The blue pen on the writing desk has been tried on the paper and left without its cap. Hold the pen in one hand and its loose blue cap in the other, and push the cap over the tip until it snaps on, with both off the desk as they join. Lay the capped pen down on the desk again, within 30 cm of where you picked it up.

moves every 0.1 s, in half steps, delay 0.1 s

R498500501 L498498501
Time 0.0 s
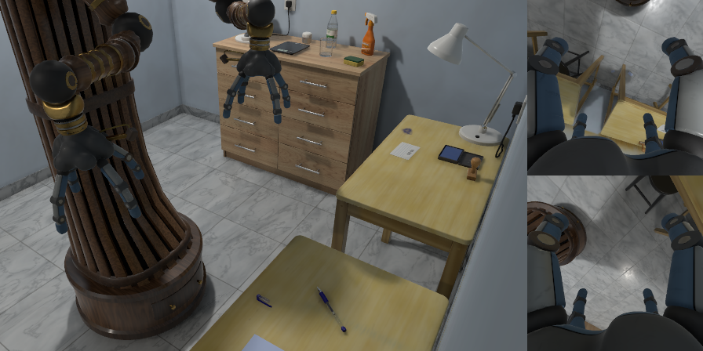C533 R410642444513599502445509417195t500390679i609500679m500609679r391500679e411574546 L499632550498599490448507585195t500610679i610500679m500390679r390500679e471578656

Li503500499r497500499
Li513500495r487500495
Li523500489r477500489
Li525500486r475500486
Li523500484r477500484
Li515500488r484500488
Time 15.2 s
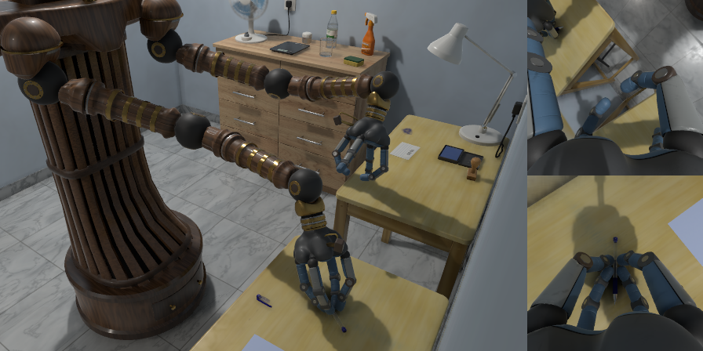C533 R542696412521579442414543528012t500484679i518500679m501516679r484499679e450638524 L570668507470585456418500557032t500526663i643500660m500474663r354500657e516632607

R497504499t500505500i494500500
Rt500505500i494500500
Rt500506500i493500499
Rt500503498i495499497m498499500r502501499
Rt500503497i494499496m498497499r504501499
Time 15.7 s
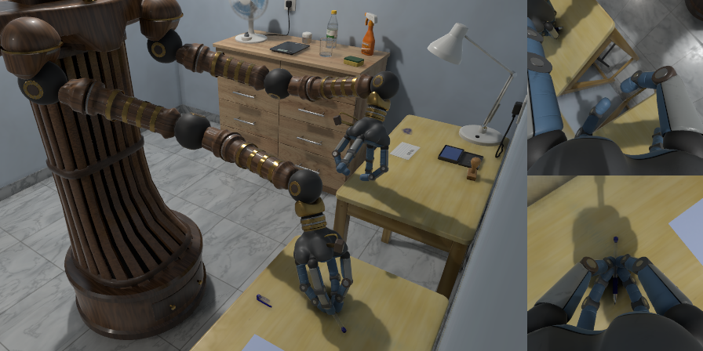C533 R542696412521579442414543528007t500490680i512501681m502516678r485499678e450638523 L570668507470585456418500557032t500526663i643500660m500474663r354500657e516632607

Rt500505496i492499495m498495498r506501498
Ri492499496
R495498498m498496499
R495494498t500505498e501492488
R496490500e501492488
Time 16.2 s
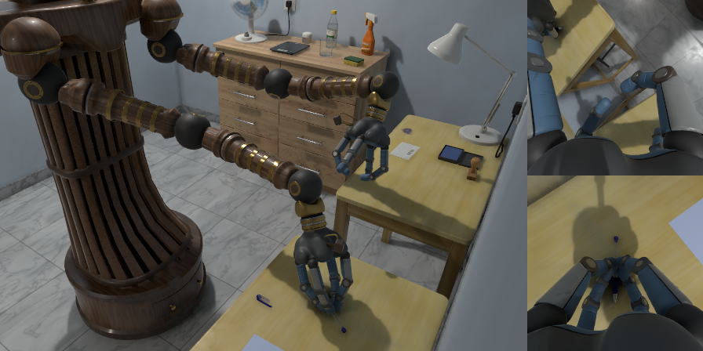C533 R542696412521579443414543528005t500491679i511501680m502515678r486499678e450638524 L570669507470585456418500557032t500526663i643500660m500474663r354500657e516632607

R498486501i493499497e500492487
R498484501t500504498e499490489
R496480502
R496478500i494499496
R496484500
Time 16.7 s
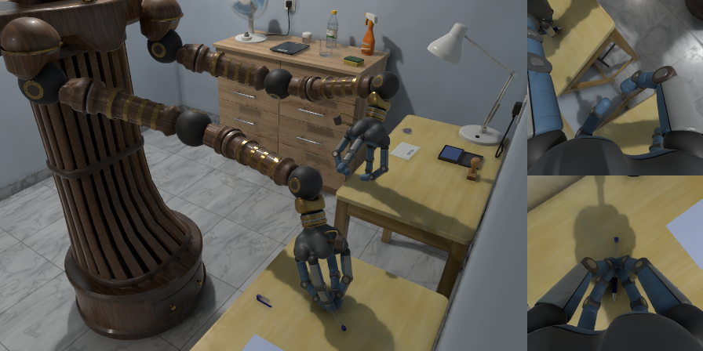C533 R542693412521579442414543528004t500491679i511502680m500515678r486500678e451636525 L570669507470585456418500557032t500526663i643500660m500474663r354500657e516632607

R496492500
R497496499t500503497
Ri494500497
Rt500503498
R496498500t500501500i499500500m500501501r498501501
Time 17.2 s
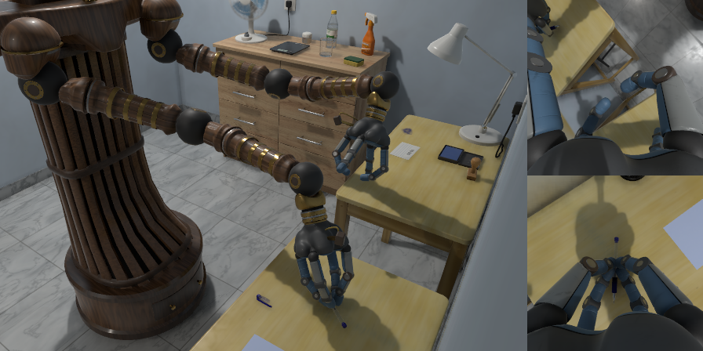C533 R542691412521579442414543528004t500491679i511502679m500515678r486500678e451635525 L570669507470585456418500557032t500526663i643500660m500474663r354500657e516632607

Rt500499499i498500498m500499499r501501499
Rt500501498i496500497m500496498r503501498
Ri495500497r505500498
hold
hold
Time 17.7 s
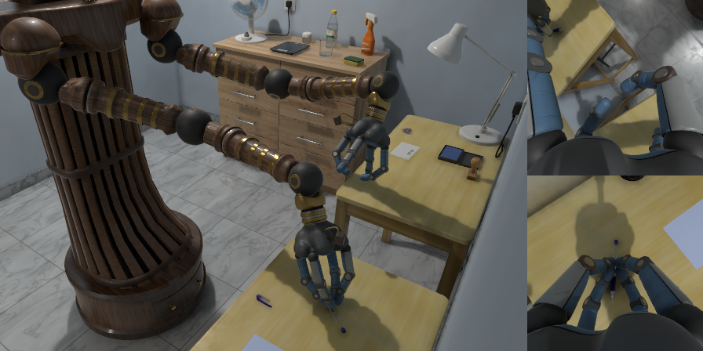C533 R542691412521579442414543528004t500490678i511502679m499514678r487500678e451635525 L570669507470585456418500557032t500526663i643500660m500474663r354500657e516632607

hold
R496498506500490500500
R495498513500480500500
R495498522500472500500
R496496529499466498500
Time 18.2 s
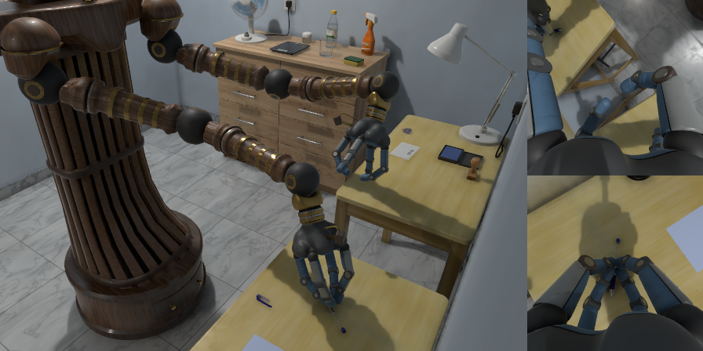C533 R542691413526579444412543521004t500490678i511502679m499514678r487500678e451636528 L570669507470585457418500557032t500526663i643500660m500474663r354500657e516632607

R494498529500464500500
R493498530500464500500
R495498531500462500500e500498518
R497498530500462500500
R497498530500464500500
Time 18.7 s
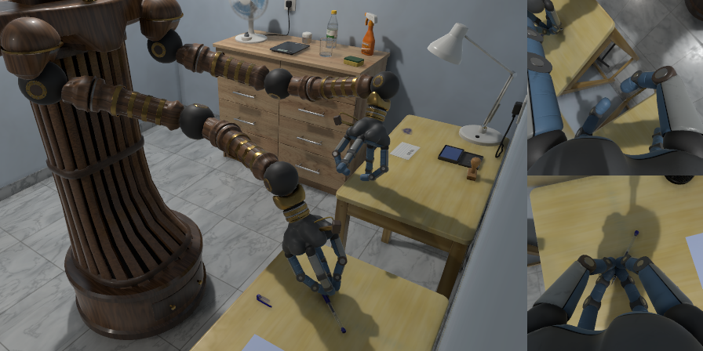C533 R542691422543579456411544490004t500490678i511502679m499514678r487500678e451637539 L570668507470585456418500557032t500526663i643500660m500474663r354500657e516632607

R495500531500464500500
R495498531500462500500
R496498529503462501500
R496500529503464501500
R497498530500464500500
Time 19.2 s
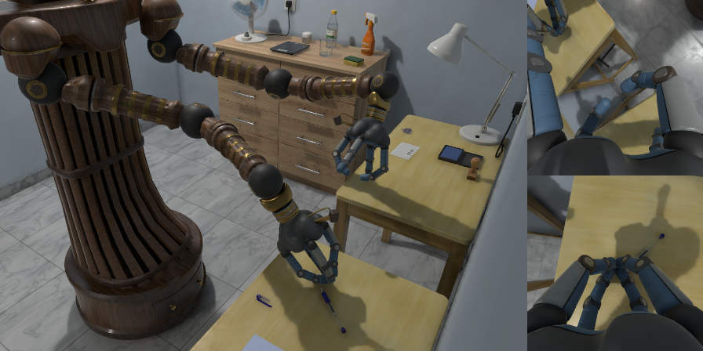C533 R542691432556579474420543459004t500490678i511502679m499514678r487500678e451638541 L570669507470585456418500557032t500526663i643500660m500474663r354500657e516632607

R497498530500462500500
R498498528502462499500e503494470
R498500528502462499500
R497500530503462501500
R497500530503464501500
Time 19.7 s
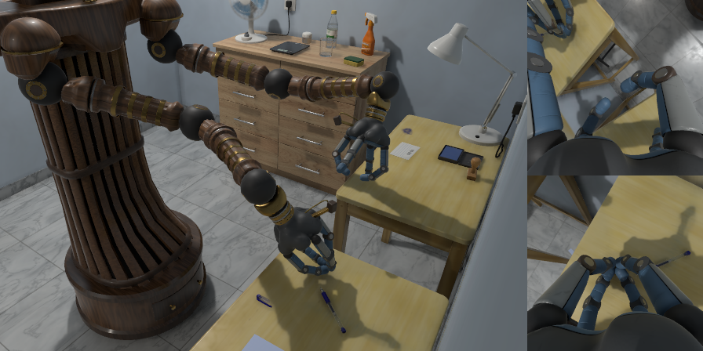C533 R543691441562579495439543433004t500490678i511502679m499514678r487500678e451638537 L570669507470585456418500557032t500526663i643500660m500474663r354500657e516632607

R499500530500464500500
R498500528500462500500
R499500530502462499500
R497500530502462499500
R498502532502462499500
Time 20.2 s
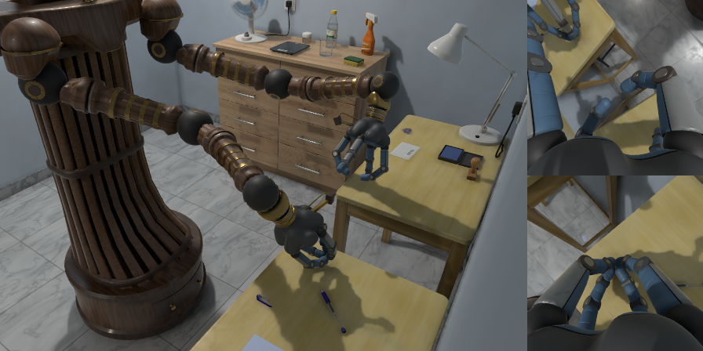C533 R543691450559579517466543416004t500490678i511502679m499514678r487500678e450638530 L570669507470585456418500557032t500526663i643500660m500474663r354500657e516632607

R499502530503464501500
R499502530501464502500e497486453
R499502530500464500500
R499504530502462499500
R497508526502462499500
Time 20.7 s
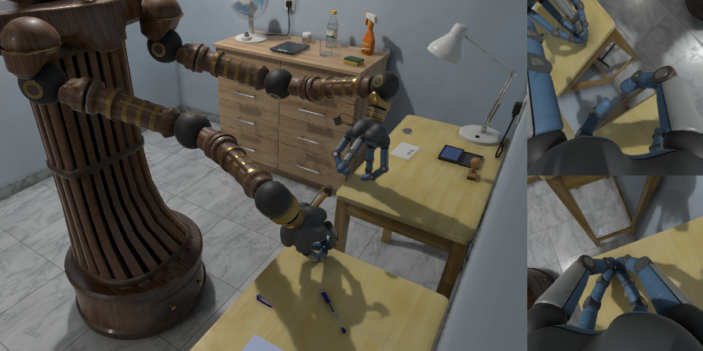C533 R543692460549579536498543410004t500490678i511502679m499514678r487500678e450636521 L570668507470585456418500557032t500526663i643500660m500474663r354500657e516632607

R498508523500464500500
R499508516500470500500
R497506508502478499500
R496504502502488499500
R498504501
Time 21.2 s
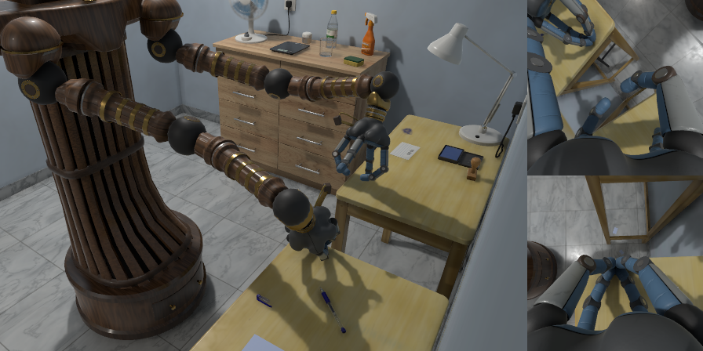C533 R543695465535579550525543414004t500490678i511502679m499514678r487500678e448634508 L570669507470585456418500557032t500526663i643500660m500474663r354500657e516632607

hold
hold
R496498500
hold
hold
hold
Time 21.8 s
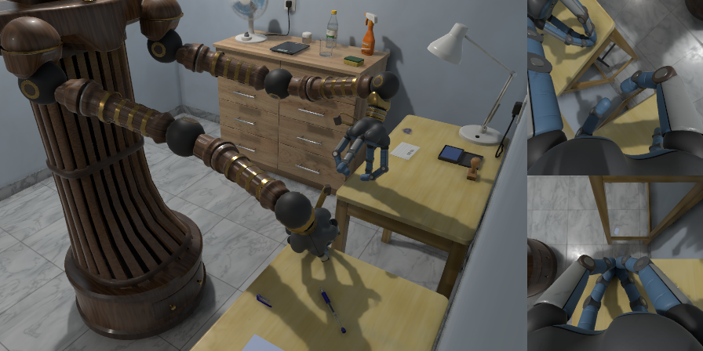C533 R543696465535579551527544414004t500490678i511502679m499514678r487500678e447634507 L570669507470585456418500557032t500526663i643500660m500474663r354500657e516632607

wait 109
R496496502t500501499i497500498m501498499r502500499
R496494502t500493500i505500499m501505500r495500499
R496492500t500484501i517500500m501514501r486500500
R496492500t500480501i522500500m500517501r482500501
R498492501t500483501i518500501
R498490501t500491500m500509501
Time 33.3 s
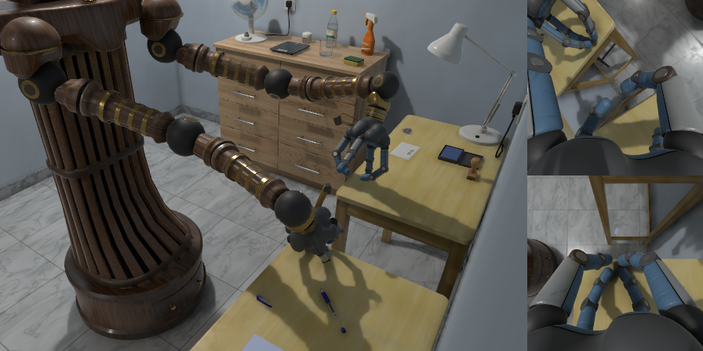C533 R543695465535579551527544414028t500476679i523502678m500523678r477500678e447634507 L570669507470585456418500557032t500526663i643500660m500474663r354500657e516632607

R496488500t500497500i503499500m500506501r494500501
R496482500m500502500r497500500
R496476497i500499500r499500500
R496470491499506503500
R492470484496520511500t500501500i500499500
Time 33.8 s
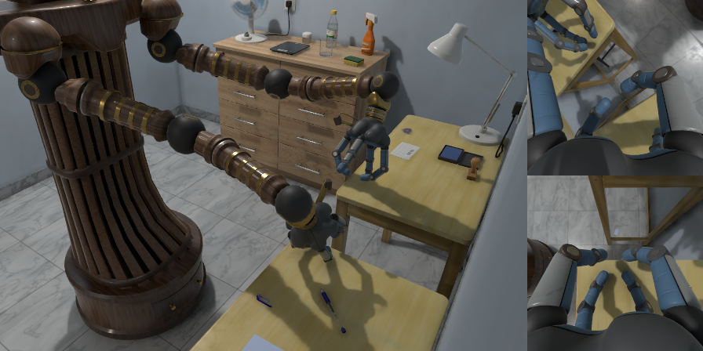C533 R543691465535579551527544414045t500467679i532501679m500532679r468500679e448632507 L570669507470585456418500557032t500526663i643500660m500474663r354500657e516632607

R492470479493532517500
R495474476492540520500
R495476471492544520500e508482521
R493480468491548518500
R494480470490548516500
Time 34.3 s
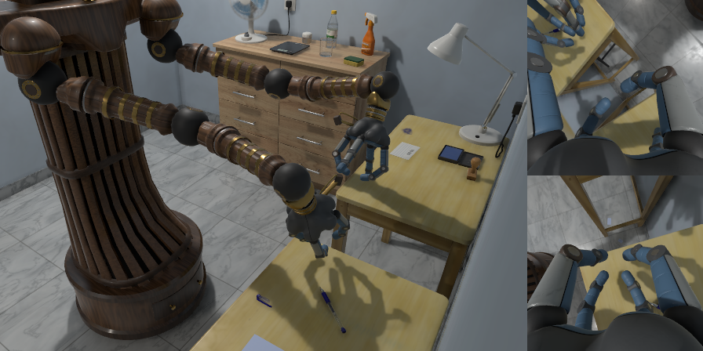C533 R542684458536587535492540409044t500468679i532500679m500532678r468500679e450629515 L570669507470585456418500557032t500526663i643500660m500474663r354500657e516632607

R494484470491548513500
R494486470492548511500
R493488468491548509500
R495488467490550507500
R495490467489550505500
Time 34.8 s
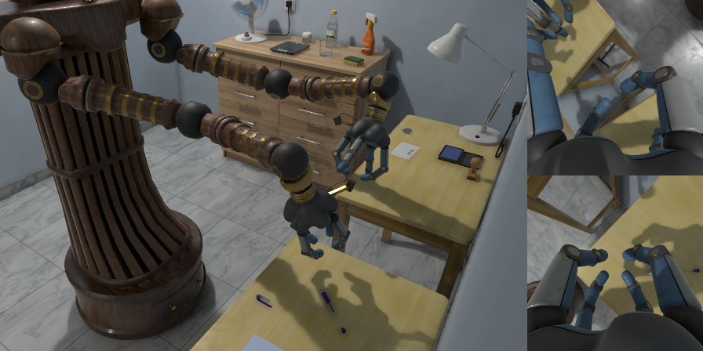C533 R541680448535593511447530421044t500468679i532500679m500532678r468500679e452628523 L570668507470585456418500557032t500526663i643500660m500474663r354500657e516632607

R495490467490550503500
R495490467489550501500
R492492466488550499500e503502510
R493494468489550496500
R496494469488548495500
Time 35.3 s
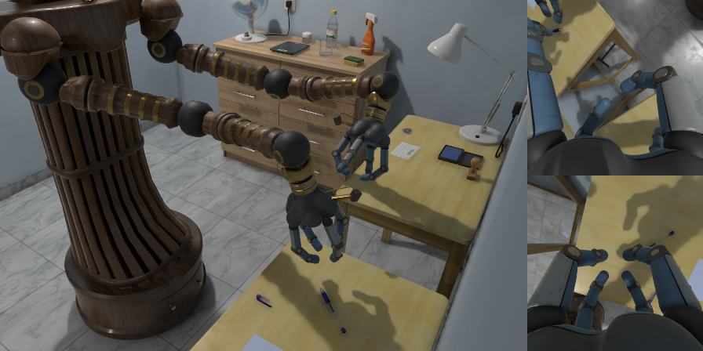C533 R540678438532594486414522453044t500468679i532500679m500532678r468500679e452630528 L570669507470585456418500557032t500526663i643500660m500474663r354500657e516632607

R494496465488548493500
R494498465488548490500
R495500467487548486500
R495502467486548485500
R494506470488546484500
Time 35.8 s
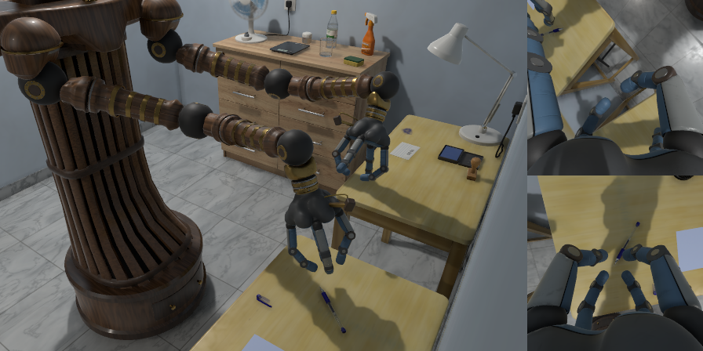C533 R539677427527588462404527495044t500468679i532500679m500532678r468500679e452634531 L570669507470585457418500557032t500526663i643500660m500474663r354500657e516632607

R496508473487544482500
R496510482488538484500
R496508493489528487500
R496504497494514492500
hold
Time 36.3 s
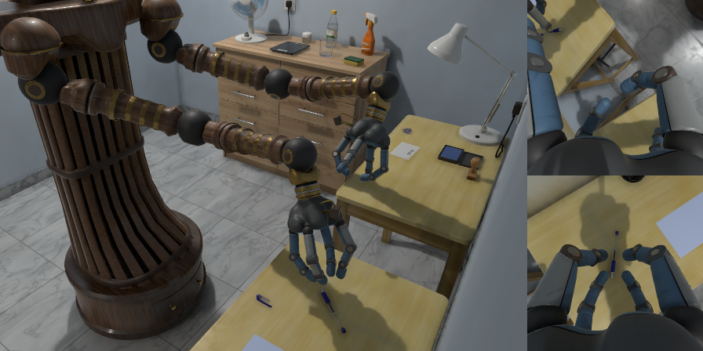C533 R539680421521580443413542527044t500468679i532500679m500532678r468500679e450641533 L570669507470585457418500557032t500526663i643500660m500474663r354500657e516632607

hold
hold
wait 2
R500496500
hold
hold
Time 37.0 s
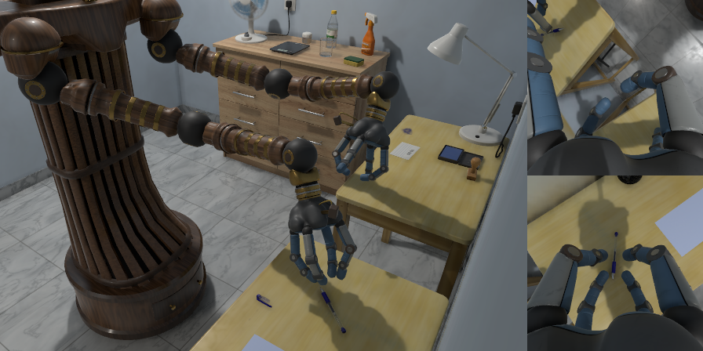C533 R539680421521579442414543527044t500468679i532500679m500532678r468500679e450641534 L570669507470585456418500557032t500526663i643500660m500474663r354500657e516632607

hold
R506522490500506500500e501490470
R514544480500512500500
R511552481500510500500
R503550492499506498500
R499534498499502498500
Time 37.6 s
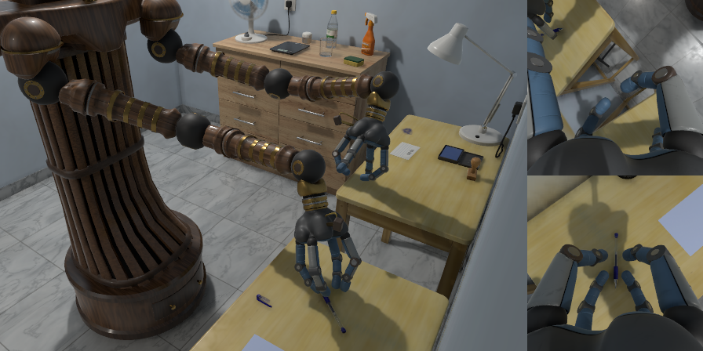C533 R542688417517579441416543533044t500468679i532500679m500532678r468500679e449640527 L570669507470585456418500557032t500526663i643500660m500474663r354500657e516632607

R498516501
R496508502
R496508500
hold
hold
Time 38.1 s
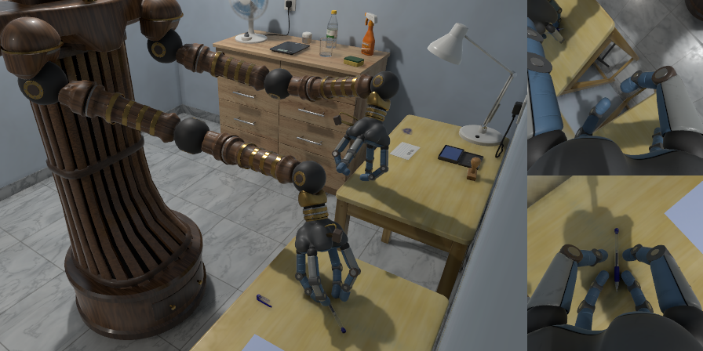C533 R542694417517579441416544534044t500468679i532500679m500532678r469500679e448643525 L570669507470585456418500557032t500526663i643500660m500474663r354500657e516632607

Rm500500501
hold
Rt500503500i497500500m500499501r502500500
R497502499t500505500i495500500m500495500r504500500
Rt500505500r504500500
Rt500505500i495500500m499495500r504501500
Rt500505500i495500500m499495500r504501500
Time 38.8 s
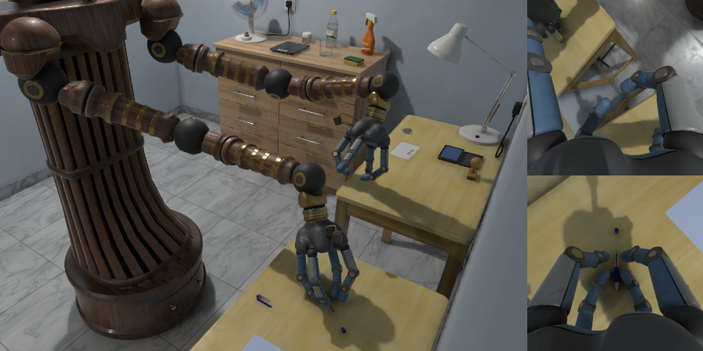C533 R542694417517579441416543534034t500473679i528500679m501527679r473499678e448643525 L570669507470585456418500557032t500526663i643500660m500474663r354500657e516632607

Rt500505500i495500500m500495500r504501500
R496498502t500505500i495500500m500495500r504500500
Rt500505500i495500500m500495500r504500500
Rt500505500i495500500m500495500r504500500
Rt500505500i494500500m500495500r504500500
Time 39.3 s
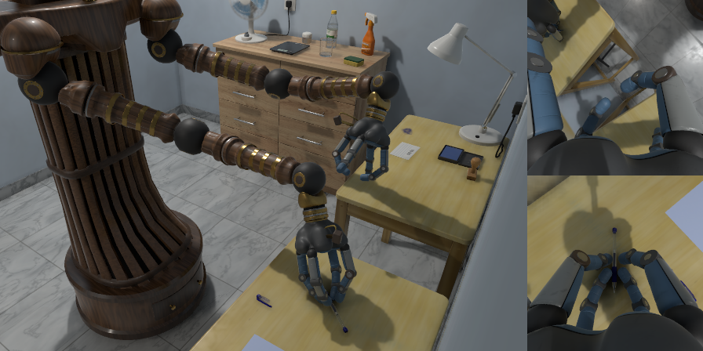C533 R542695417517579441416543534020t500481679i521500679m500520679r478500679e448643525 L570669507470585456418500557032t500526663i643500660m500474663r354500657e516632607

Rt500505500i494500500m500495500r504500500
Rt500505500i494500500m500495500r505500500
Rt500505500i494500500m500494500
Rt500506500i494500500m500494500r505500500
Rt500506500i494500500m500494500r505500500
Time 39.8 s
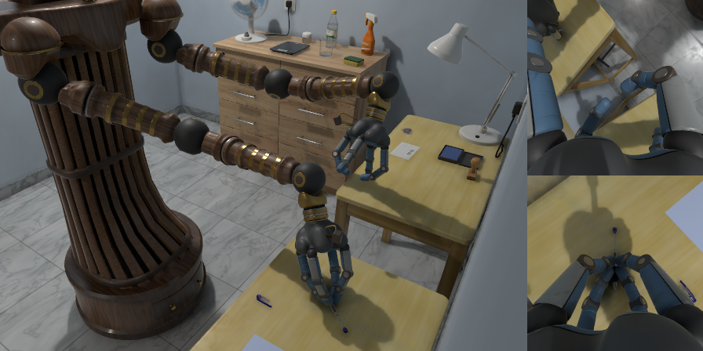C533 R542695417517579441416543534006t500488679i514500680m500514680r483500679e448643525 L570669507470585456418500557032t500526663i643500660m500474663r354500657e516632607

Rt500506499i493500499m500493499r505500500
Ri493500498r506500499
Rr507500499
R497500499i492500496m500493496r505501497
R496502500t500507497i490500495m499491495r507501496
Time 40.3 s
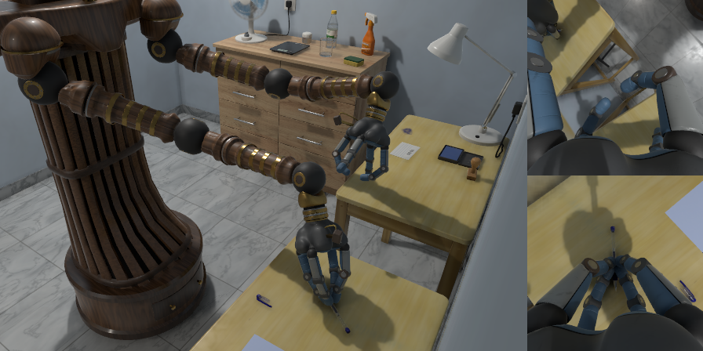C533 R542694417517579441416544534002t500490681i512500682m501511681r486499681e448643525 L570669507470585456418500557032t500526663i643500660m500474663r354500657e516632607

R496502500m499491495
Rr507501496
R497502499t500506496
R497504499
R496504500t500505496m498492495
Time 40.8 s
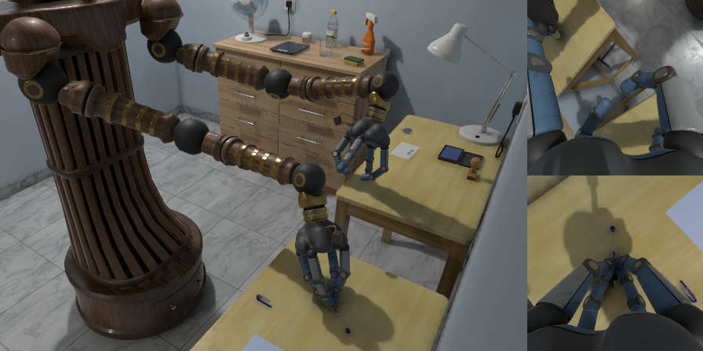C533 R542695417517579441416544534000t500491680i512500681m501511681r486499680e448644525 L570668507470585456418500557032t500526663i643500660m500474663r354500657e516632607

R496506500i491500495
hold
Rm498493496r506502497
R496506500i492500495m497493496
hold
Rt500505497i492499495
Rm497494496
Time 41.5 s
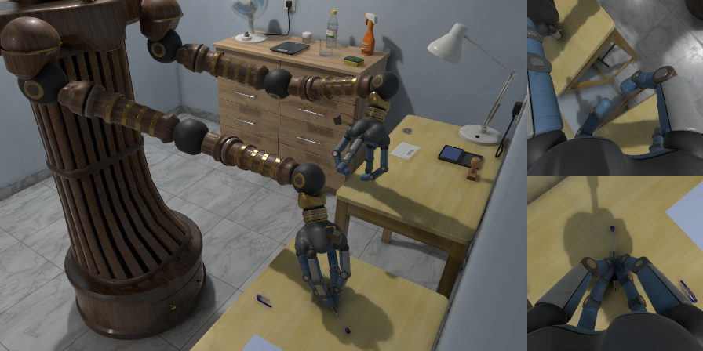C533 R542695417517578441417544533001t500490680i512500681m501510680r486498680e448644525 L570668507470585456418500557032t500526663i643500660m500474663r354500657e516632607

Rr505503497
R498506501i492499496
Rm496494497
R501504502t500505497
Ri493499496
